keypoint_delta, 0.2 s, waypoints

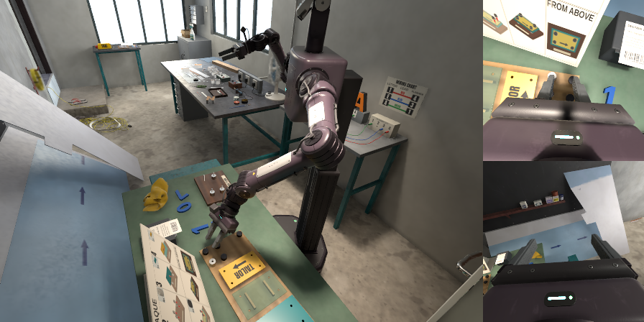R -95 290 1403, -93 29 -21, -22 2 98, 110. L -96 775 594, -45 82 -35, -61 0 79, 37. Base. Camera 878, 1 57 82, 100 -2 0

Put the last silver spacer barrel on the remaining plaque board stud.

R500500500 L502523471501501498503501499 B500500500
